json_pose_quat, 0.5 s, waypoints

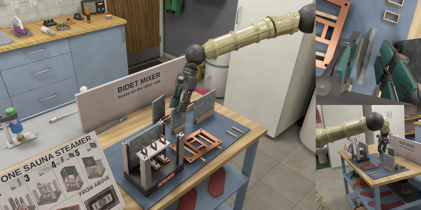R 787 -141 145, 6 40 -91, 99 -14 1, 34. Camera 221 668 788, 54 -64 -54, -77 -64 -2
{"arm": {"position": [0.787, -0.141, 0.145], "rotation": [0.133, -0.738, -0.642, -0.158], "gripper": 0.034}}

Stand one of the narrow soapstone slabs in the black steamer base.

{"arm": {"position": [0.786, -0.141, 0.131], "rotation": [0.132, -0.739, -0.642, -0.158]}}
